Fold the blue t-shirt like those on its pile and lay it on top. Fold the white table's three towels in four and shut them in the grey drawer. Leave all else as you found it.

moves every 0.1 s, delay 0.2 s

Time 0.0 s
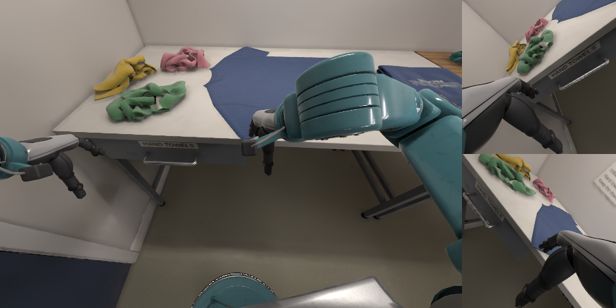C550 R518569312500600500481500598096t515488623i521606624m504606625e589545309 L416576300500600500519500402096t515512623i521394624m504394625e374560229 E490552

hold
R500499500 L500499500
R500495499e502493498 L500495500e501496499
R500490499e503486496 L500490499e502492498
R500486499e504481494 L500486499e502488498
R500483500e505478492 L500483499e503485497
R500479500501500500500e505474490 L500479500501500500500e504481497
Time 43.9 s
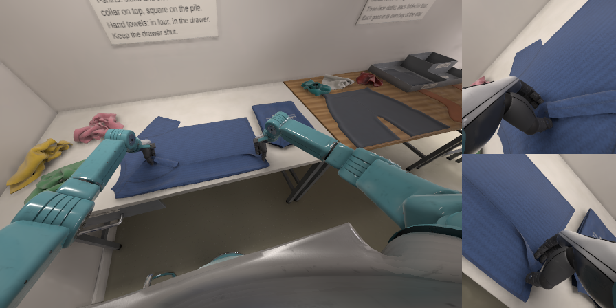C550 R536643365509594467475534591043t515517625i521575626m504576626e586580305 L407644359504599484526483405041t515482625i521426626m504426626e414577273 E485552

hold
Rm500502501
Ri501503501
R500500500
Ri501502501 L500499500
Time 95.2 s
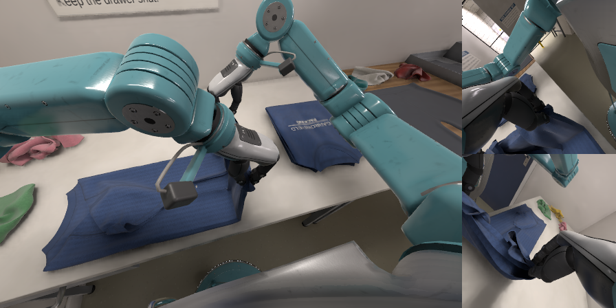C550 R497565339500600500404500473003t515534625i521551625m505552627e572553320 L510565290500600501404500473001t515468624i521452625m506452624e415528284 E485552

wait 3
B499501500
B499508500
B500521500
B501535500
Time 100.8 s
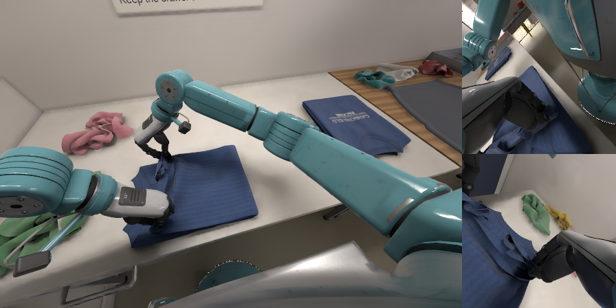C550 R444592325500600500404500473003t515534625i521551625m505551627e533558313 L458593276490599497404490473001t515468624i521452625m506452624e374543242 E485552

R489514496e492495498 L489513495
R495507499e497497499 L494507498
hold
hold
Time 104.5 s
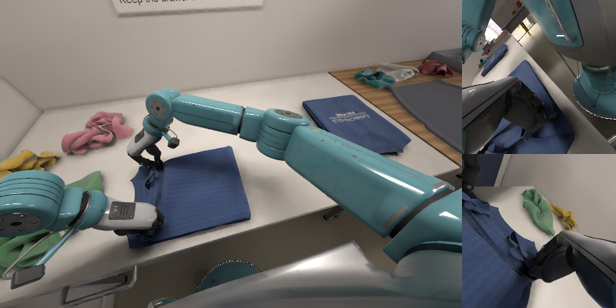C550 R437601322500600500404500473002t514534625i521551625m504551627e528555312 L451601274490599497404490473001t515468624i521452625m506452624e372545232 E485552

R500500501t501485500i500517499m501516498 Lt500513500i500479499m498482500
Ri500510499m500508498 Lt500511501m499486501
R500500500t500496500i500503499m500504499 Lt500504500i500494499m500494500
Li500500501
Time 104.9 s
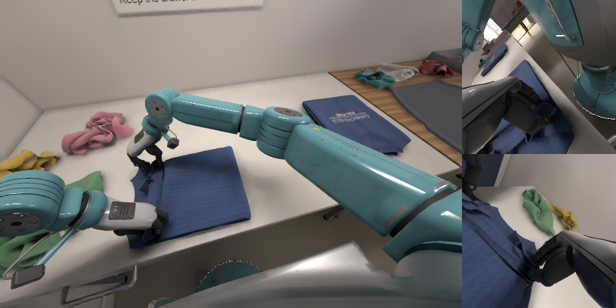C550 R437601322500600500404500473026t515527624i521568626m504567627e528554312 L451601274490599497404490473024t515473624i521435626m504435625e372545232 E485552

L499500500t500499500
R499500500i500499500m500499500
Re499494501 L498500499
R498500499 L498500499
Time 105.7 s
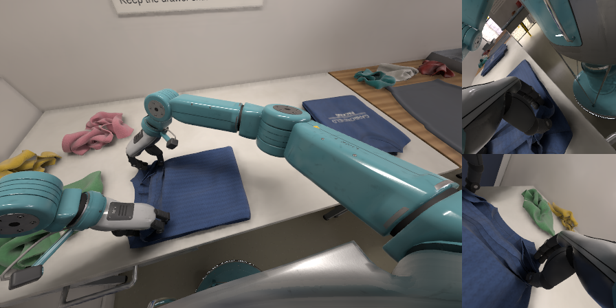C550 R436601322500600500404500473033t515523624i521570625m504570625e527553313 L450601273490599497404490473033t515477624i521430626m504429625e371545231 E485552

R495500499e496494499 L496500498
R494499498e494494498 L494500498
R492499497e491495496 L491499498
R489499497 L489499497
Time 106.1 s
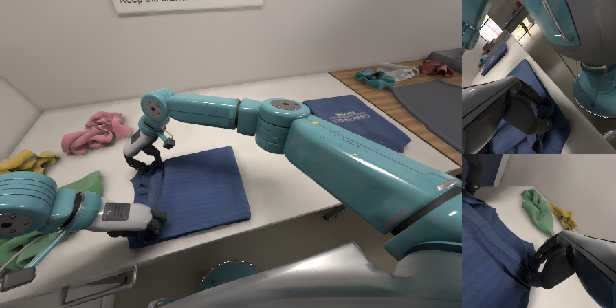C550 R434600322500600500404500473033t515523624i521570625m504570625e526550313 L448600273490599497404490473033t515477624i521430626m504429625e371544229 E485552

R487499497 L487499497
R487499496 L487499498
R489498497 L488498499
R492496498 L491496500
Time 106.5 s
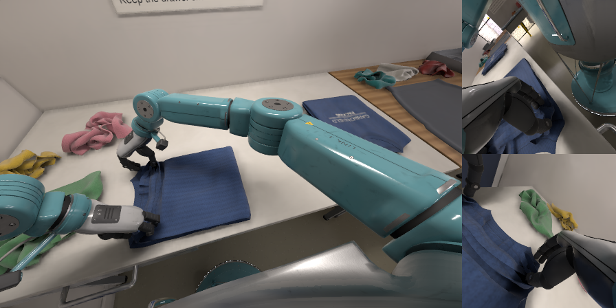C550 R430600320500600500404500473033t515523624i521570625m504570625e521548310 L444600272490599497404490473033t515477624i521430626m504429625e370543224 E485552

R494489499 L493490504
R496482499 L494482508
R497474499 L494474512
R498469499e499478503 L494469515
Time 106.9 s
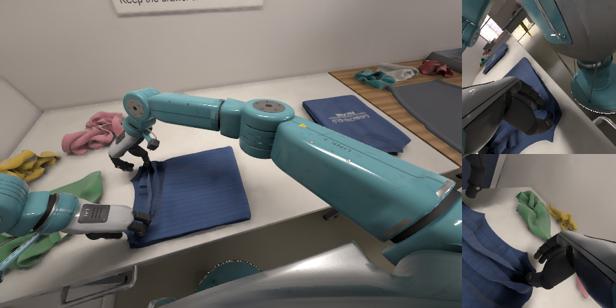C550 R426598320500600500404500473033t515523624i521570625m504570625e517547308 L440598272490599497404490473033t515477624i521430626m504429625e369541220 E485552

R499474499e500478503 L496474512
R500487500 L498487506
hold
L500500501
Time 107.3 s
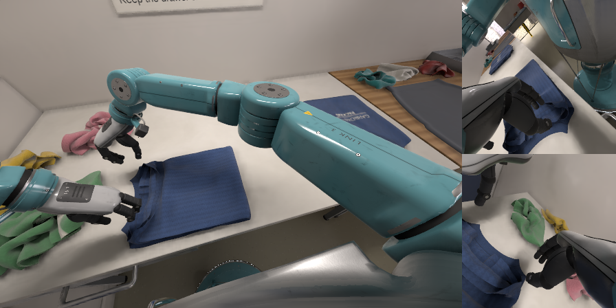C550 R425588319500600500404500473033t515523624i521570625m504570625e516539309 L437588277490599498404490473033t515477624i521430626m504429625e369538223 E485552

R500500501
hold
hold
B500499501
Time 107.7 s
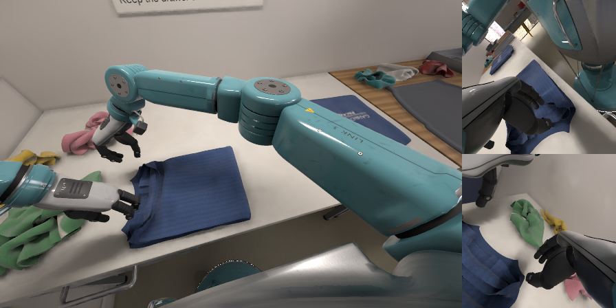C550 R425586319500600500404500473033t515523624i521570625m504570625e516539309 L437586278490599497404490473033t515477624i521430626m504429625e369538223 E485552

B498496505
B494489512
B489481521
B485474530
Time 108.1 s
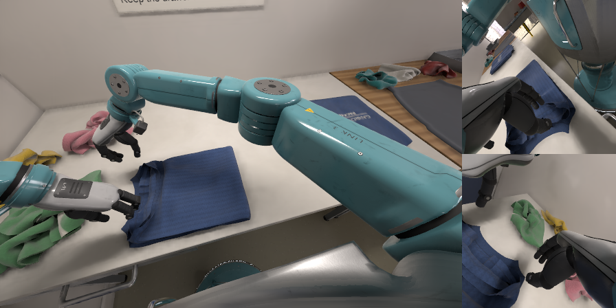C550 R425586319500600500404500473033t515523624i521570625m504570625e516538308 L437586278490599497404490473033t515477624i521430626m504429625e369538224 E485552

B482467538
B479461546
B477455552
B474450557
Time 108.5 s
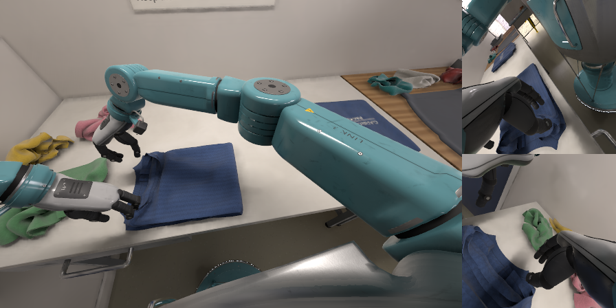C550 R425586319500600500404500473033t515523624i521570625m504570625e516539309 L437586278490599497404490473033t515477624i521430626m504429625e368538227 E485552

B472446562
B471443566
B471440568
B470439570
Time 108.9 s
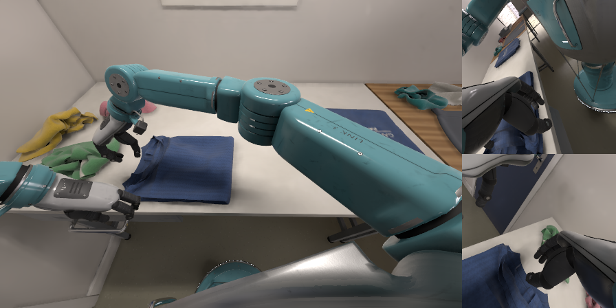C550 R425586319500600500404500473033t515523624i521570625m504570625e515539309 L437586278490599497404490473033t515477624i521430626m504429625e366538228 E485552

B470439570
B470441568
B471443566
B472445563
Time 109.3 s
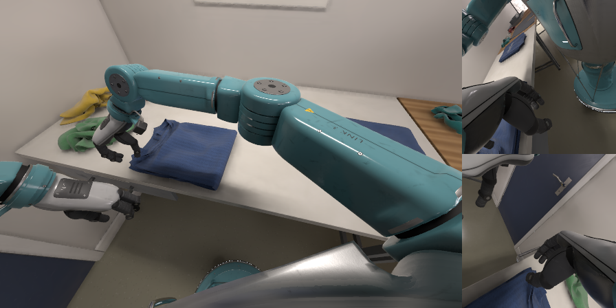C550 R425586319500600500404500473033t515523624i521570625m504570625e515539309 L437586278490599498404490473033t515477624i521430626m504429625e366538228 E485552

B474449559
R500500500 B476454553
B479460547
B482466540
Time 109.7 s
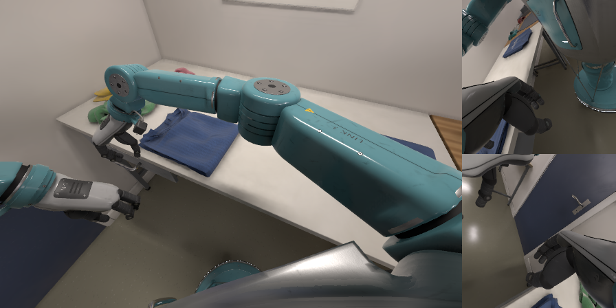C550 R425586319500600500404500473033t515523624i521570625m504570625e516539309 L437586278490599498404490473033t515477624i521430626m504429625e369538224 E485552

B485473532
B489480524
B493487515
hold
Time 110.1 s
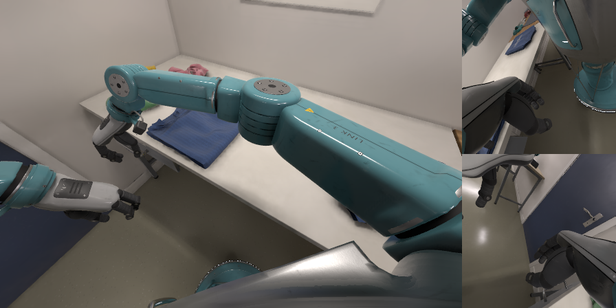C550 R425586319500600500404500473033t515523624i521570625m504570625e515539309 L437586278490599497404490473033t515477624i521430626m504429625e368538225 E485552

hold
hold
hold
hold
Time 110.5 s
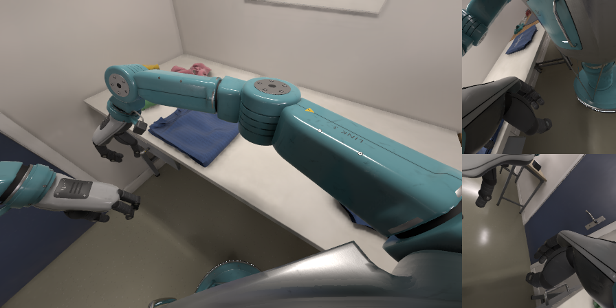C550 R425586319500600500404500473033t515523624i521570625m504570625e516538309 L437586278490599497404490473033t515477624i521430626m504429625e370538223 E485552

hold
hold
R506499505500502500500t500495500i500505500m500506500 L502499504500496500500t500505500i500495499m500495500
R513498510500503500500t500490500i500510500m500510500 L505498508501492499500t500510500i500490499m500491500
R522498516500505500500t500491500 L508497512501488499500
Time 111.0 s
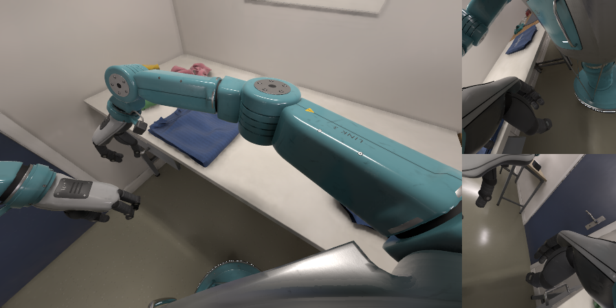C550 R425586319500600500404500473033t515523624i521570625m504570625e516539309 L437586278490599497404490473033t515477624i521430626m504429625e369538223 E485552

R527498519500507500500 L510497515501484499500i500494500
R529498522500508500500 L511497517501482499500
R529497522500507500500 L512498517502482499500
R528497521500507500500e529496511 L511498517502482498500
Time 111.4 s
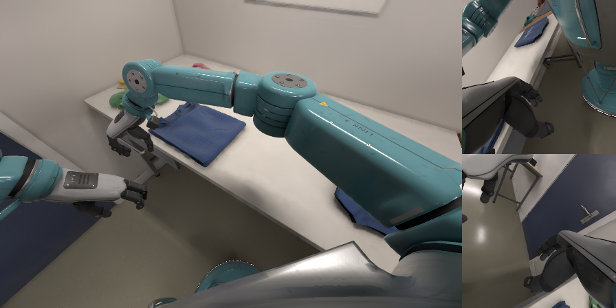C550 R432585324500600500402500479050t515515624i521579625m504579625e525538314 L439585281491600497409491460050t515485624i521421625m504421625e370538227 E485552

R528498520499507500500e528495510 L511498517502482498500
R528499520499507500500 L511499517502482499500
R527500520500508500500 L511499517501482499500
R527499519500508500500 L511499517501482498500
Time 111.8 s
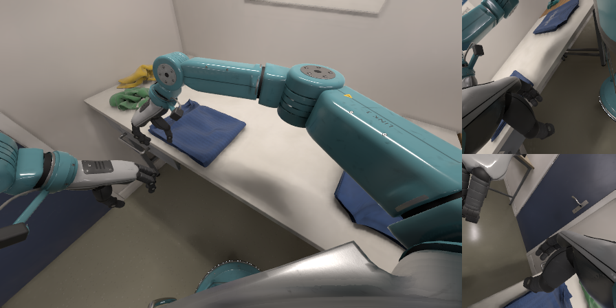C550 R445584334500600500400500491052t515514624i521580625m504580625e538537320 L445584290495600497424494435052t515487624i521420625m504420625e371539233 E485552

R527499519500507499500 L511499517502482499500
R526500519500507499500 L511500517502482499500e509500522
R525500518500507500500 L511500517502482499500
R525500517500508500500 L511500516502482499500
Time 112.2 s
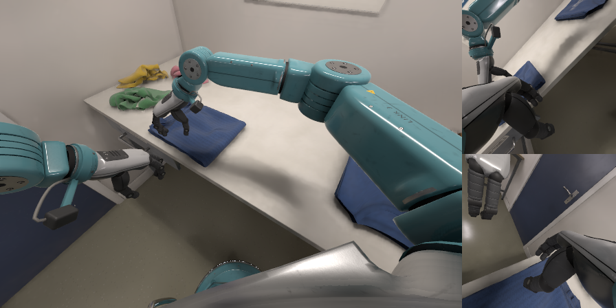C550 R456583342500600500400500501052t515514624i521580625m504580625e549537322 L449583296497600497441496419052t515487624i521420625m504420625e374540242 E485552

R525500517500508500500 L511500516501482499500
R525500518500507500500 L511500517501482499500
R524500517500507500500e519497500 L511500517502482499500
R524501516500507500500e520496499 L511501516502482500500
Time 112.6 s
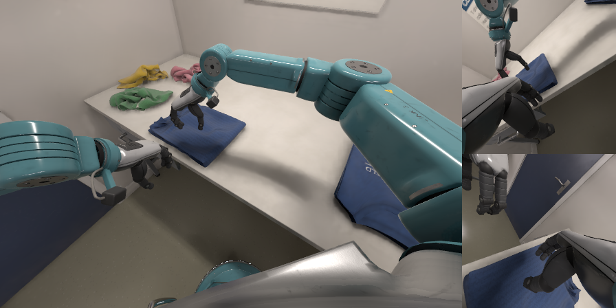C550 R467584351500600500401500513052t515514624i521580625m504580625e558537323 L454584304499600499468499405052t515487624i521420625m504420625e379541253 E485552

R523501515500507501500 L512501515501482500500
R523502515500506501500 L512502516501482500500
R523503515500506501500 L513503516502483501500
R523504515501507501500 L513505515502483501500e527501524
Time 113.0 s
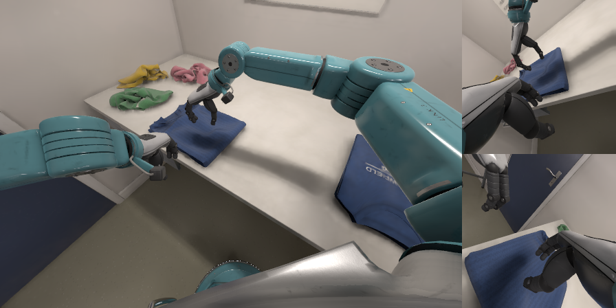C550 R478584358499600500403499524052t515514624i521580625m504580625e567536323 L459584312500600501494501400052t515487624i521420625m504420625e388542264 E485552

R523505515501507501500 L513505515501482501500
R522506514501506501500 L513505515501482501500
R521507514500506501500 L513507515502482501500
R521507513500507501500 L514507515502482500500e530499518
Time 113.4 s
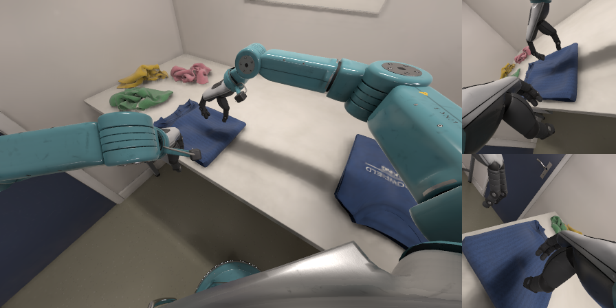C550 R487586364498600501406497533052t515514624i521580625m504580625e574537322 L464586318499600502520503402052t515487624i521420625m504420625e399544274 E485552

R521507513501507501500 L514508515501482500500e530492517
R521508512501507501500 L514508515501482501500e531490516
R521508513501507501500 L514508514501483501500e532491514
R520509513500506501500 L514508515502483500500e532492512
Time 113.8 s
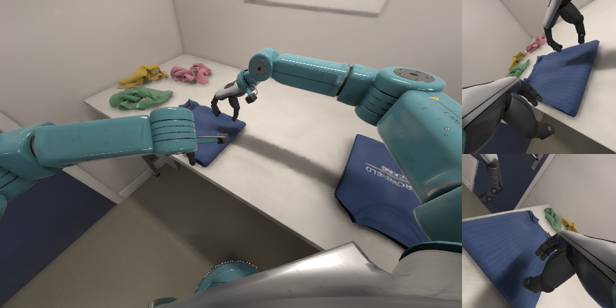C550 R496589370496600502409495542052t515514624i521580625m504580625e580539320 L470589325497600503546504411052t515487624i521420625m504420625e412543282 E485552

R519509511500506501500 L513508514502483500500e532493510
R515508509501505501500 L511507511501486500500e526494507
R510505506501504501500 L508505508501490500500e520496505
R506502503 L504503504501495500500
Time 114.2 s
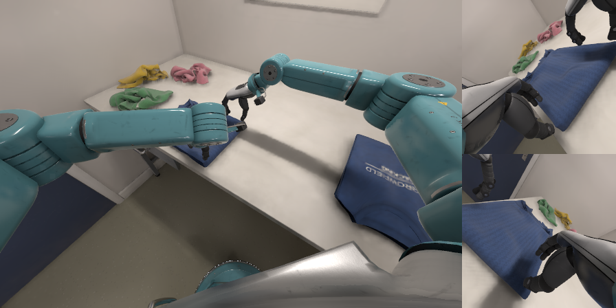C550 R505592375495600503414494550052t515514624i521580625m504580625e585541319 L475592331496600504567506426052t515487624i521420625m504420625e425540288 E485552

hold
hold
L500500500500500500500
hold
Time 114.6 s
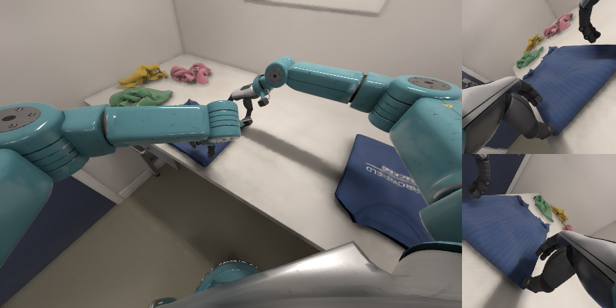C550 R508593377494600504416493553052t515514624i521580625m504580625e587542318 L478594333495600505574507433052t515487624i521420625m504420625e431539289 E485552

hold
R501509498 L502509500
R501518497 L504517499
R502521497e501505499 L505520499
R502517498 L504517500
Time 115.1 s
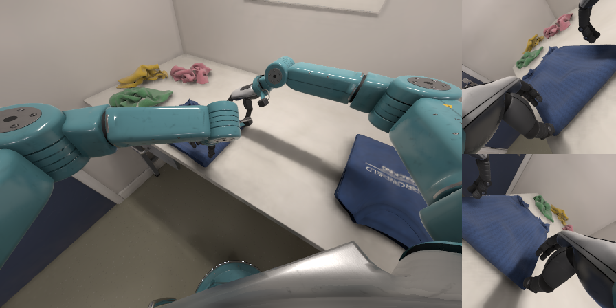C550 R508594377494600504416493553052t515514624i521580625m504580625e587542318 L478595334495600505574507433052t515487624i521420625m504420625e431540289 E485552

R502513498 L502513499
R501511499 L501510499
R500509500 L500508500
R499507500 L500508500
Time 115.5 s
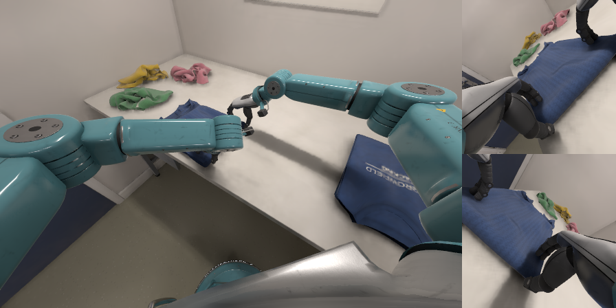C550 R508602376494600504416493553052t515514624i521580625m504580625e587544317 L479602333495600505574507433052t515487624i521420625m504420625e433544289 E485552

R500506500 L500507500
R500505500 L500505500
R500504500 L500504500m500499501
R500504500 L500504500
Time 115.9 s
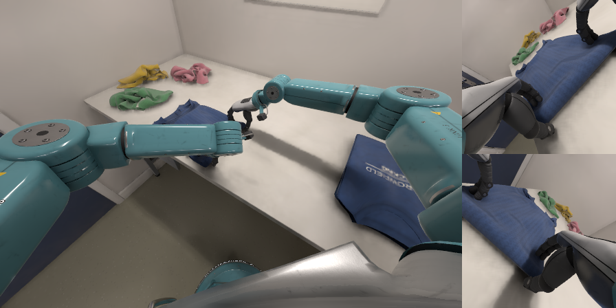C550 R508605376494600504416493553052t515514624i521580625m504580625e587546317 L479605333495600505574507433052t515487624i521420625m504420625e433546289 E485552

R500503500i500500501
Rm500501500
hold
Lm500499501
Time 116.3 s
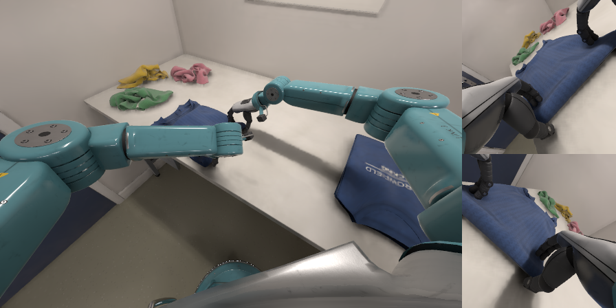C550 R508606376493600505416492553052t515513624i521580626m504580625e587547317 L479606333495600505574508433052t515487624i521420625m504420625e433546289 E485552

Ri501501500
Rt500505500i500495500m500496500 Lt500495500i500505500m500504500
Lm500505500
Rt500505500i500495500m500495500 Lt500495500
Rt500504500i500494499m500495500 Lt500496500i500505500m500504500
Rt500504500i500494499 Lt500496500m500504500
Rt500504500i500494500m500496500 Lt500496500i500505500m500504500
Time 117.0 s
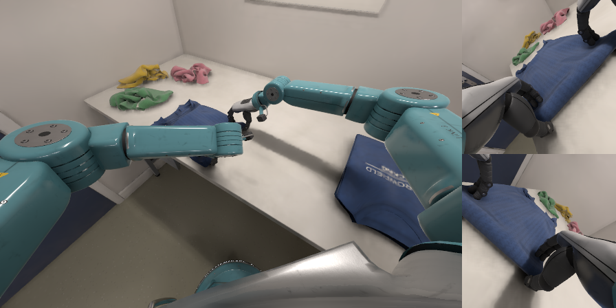C550 R508606376493600505416492553045t515517624i521577626m504577625e587547317 L479605333494600506574508433045t515483624i521423625m504423625e434546289 E485552

Rt500504500m500496500 Lt500496500i500505500m500504500
Rt500504500i500495500m500496500 Lt500496500m500504500
Rt500504500i500493500m500496501 Lt500496500i500505500m500504501
Rt500505500m500496501 Lt500496500i500505500m500504501
